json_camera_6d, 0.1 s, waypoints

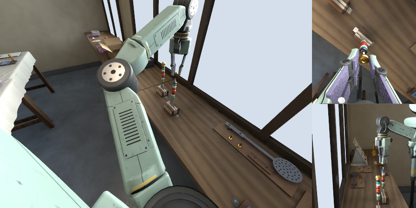R 104 -167 577, 0 73 68, 94 22 -24, 20. Base. Camera 1337, 0 -73 -68
{"arm": {"position": [0.104, -0.167, 0.577], "rotation": [0.330, -0.640, 0.694, 0.944, 0.224, -0.242], "gripper": 0.020}, "base": [0.000, 0.000, 0.000]}

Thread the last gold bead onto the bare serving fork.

{"arm": {"position": [0.104, -0.156, 0.580], "rotation": [0.330, -0.640, 0.694, 0.944, 0.224, -0.242], "gripper": 0.010}, "base": [0.000, 0.000, 0.000]}
